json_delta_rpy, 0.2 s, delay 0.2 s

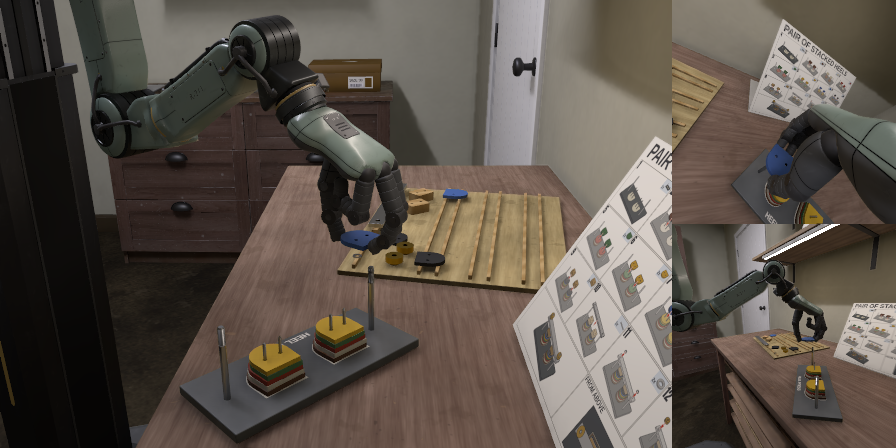R 545 -167 145, 1 0 -100, 95 -30 1, 44, tips 19 22 149, 31 87 150, 8 84 150, -13 51 68. Base. Camera 737 -925 452, -27 90 -35, 96 28 -2

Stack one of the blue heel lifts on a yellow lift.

{"arm": {"position": {"x": -19.8, "y": -41.9, "z": -3.1}, "rotation": {"roll": 0.1, "pitch": 0.0, "yaw": -2.1}, "grip": 0.26}}
